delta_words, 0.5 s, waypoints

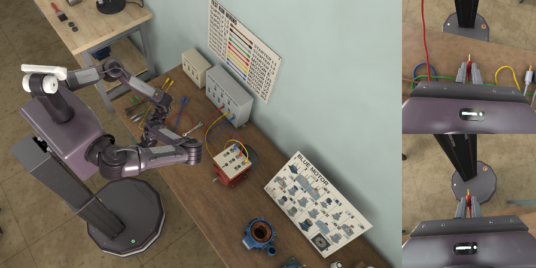R -341 1475 633, -42 87 -26, -41 7 91, 11. L -277 1500 822, -36 87 -34, -69 0 72, 11. Base. Camera 1520, 0 87 49, 100 0 0

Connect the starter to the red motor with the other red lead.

R right 1 down 1 near 3 cw 1 close 11 L left 57 up 16 near 18 tipaway 4 ccw 8 tipright 2 close 11 B500500500
